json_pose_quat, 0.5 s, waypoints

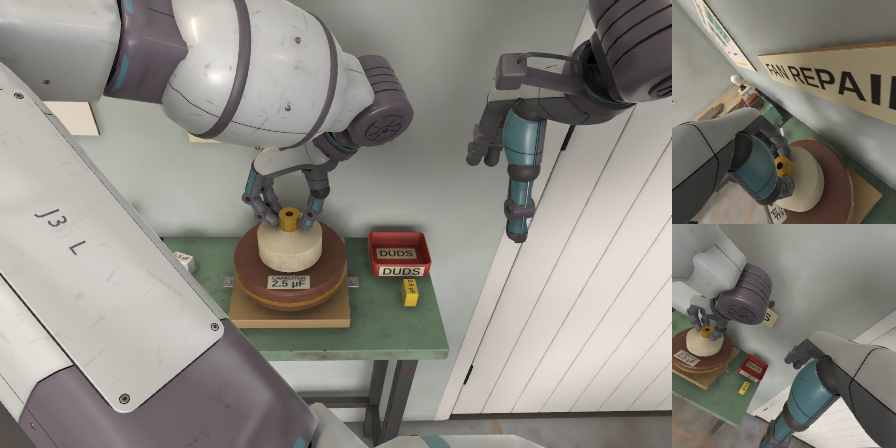R 506 57 1119, 0 0 -100, 100 0 0, 119, tips 21 -14 152, 30 130 154, 6 130 155. L 643 310 960, 0 0 -100, -26 -96 0, 33, tips 18 -31 153, 33 -85 154, 8 -84 153. Base. Camera 75 273 1432, 75 -5 -65, -3 -100 4
{"right": {"position": [0.506, 0.057, 1.119], "rotation": [0.001, -0.707, -0.707, 0.000], "gripper": 0.119, "thumb": [0.021, -0.014, 0.152], "index": [0.030, 0.130, 0.154], "middle": [0.006, 0.130, 0.155]}, "left": {"position": [0.643, 0.310, 0.960], "rotation": [0.001, -0.991, 0.133, 0.000], "gripper": 0.033, "thumb": [0.018, -0.031, 0.153], "index": [0.033, -0.085, 0.154], "middle": [0.008, -0.084, 0.153]}, "base": [0.000, 0.000, 0.000]}

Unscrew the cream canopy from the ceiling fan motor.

{"right": {"position": [0.505, 0.058, 1.119], "rotation": [0.000, -0.707, -0.707, 0.000]}, "left": {"position": [0.642, 0.311, 0.960], "rotation": [0.002, -0.808, 0.589, 0.001], "gripper": 0.038, "thumb": [0.021, -0.029, 0.153], "index": [0.033, -0.087, 0.154], "middle": [0.009, -0.088, 0.154]}}
